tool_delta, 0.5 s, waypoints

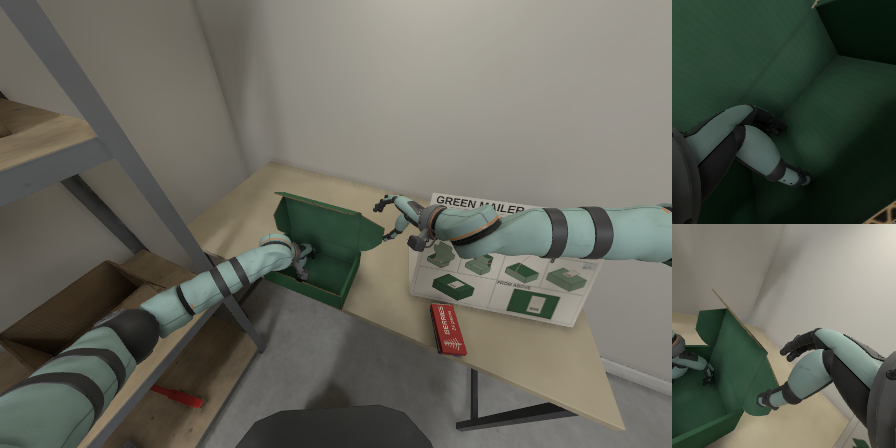R 110 363 371, -45 85 27, -18 -38 91, 60, tips 13 3 105, 18 75 106, 3 76 105. L -92 599 415, 0 100 1, -40 1 -92, 66, tips 12 0 105, 18 -78 106, 3 -79 105. Base. Head -3 39. Camera 614, 0 71 71, 100 0 0

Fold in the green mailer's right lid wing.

R480536502487525531499t500500500i500500500m500500500 L500502508499500500502t500499500i500498500m501499501 B500500500
